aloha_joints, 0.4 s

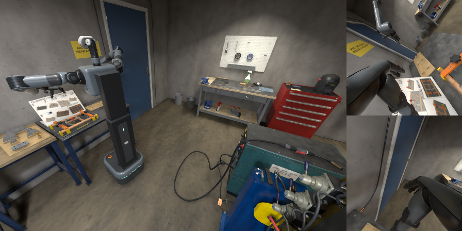R joints 114 63 -127 102 -115 76 -33, 591 -301 281, 36 -9 -93, 22 -96 18, 96, tips 16 -13 122, 29 106 123, 6 107 125, -18 107 121. L joints -16 97 -9 111 -30 34 70, 482 293 270, 42 -10 -90, -21 95 -21, 96, tips 17 12 122, 29 -106 123, 6 -107 125, -18 -107 121. Torso joints 815. Base. Camera -1241 530 822, 52 -68 -53, -78 -62 3
[-0.281, 1.690, -0.158, 1.935, -0.527, 0.597, 1.224, 1.00, 0.017, 0.012, 0.122, 0.029, -0.106, 0.123, 0.006, -0.107, 0.125, -0.018, -0.107, 0.121, 1.990, 1.095, -2.214, 1.785, -2.009, 1.319, -0.577, 1.00, 0.016, -0.013, 0.122, 0.029, 0.106, 0.123, 0.006, 0.107, 0.125, -0.018, 0.107, 0.121, 0.815, 0.000, 0.000, 0.000]

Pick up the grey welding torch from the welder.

[-0.296, 1.690, -0.145, 1.938, -0.526, 0.596, 1.221, 1.00, 0.017, 0.013, 0.122, 0.029, -0.105, 0.124, 0.006, -0.107, 0.125, -0.018, -0.107, 0.121, 1.992, 1.098, -2.215, 1.790, -2.011, 1.320, -0.575, 1.00, 0.016, -0.013, 0.122, 0.029, 0.106, 0.124, 0.006, 0.107, 0.125, -0.018, 0.107, 0.121, 0.815, -0.030, 0.004, -0.245]
